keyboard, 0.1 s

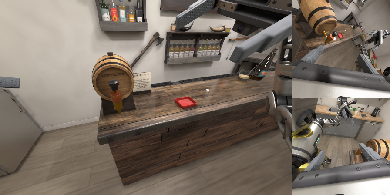R 92 -3 180, -86 45 -24, -40 -32 86, 110. L -230 48 150, 72 39 57, 68 -55 -49, 110. Base. Head -17 33. Camera 350, 0 54 84, 100 0 0

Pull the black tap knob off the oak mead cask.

L> d11 f4 w10 k1 j1
